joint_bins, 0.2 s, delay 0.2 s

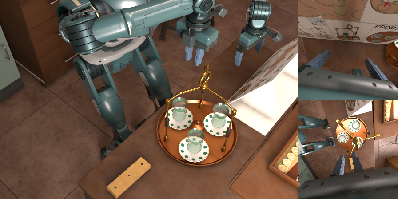R joints 125 21 -96 91 -57 97 -28, 412 -51 359, 0 -1 -100, 99 14 0, 24. L joints 83 71 -85 121 -93 91 49, 378 302 131, -1 1 -100, 0 -100 -1, 110. Torso joints 327. Base. Camera 937 -657 1119, -49 41 -77, 64 76 -1

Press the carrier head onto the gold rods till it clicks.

134 138 128 144 133 126 134 55 128 128 128 128 128 128 128 255 129 128 128 128
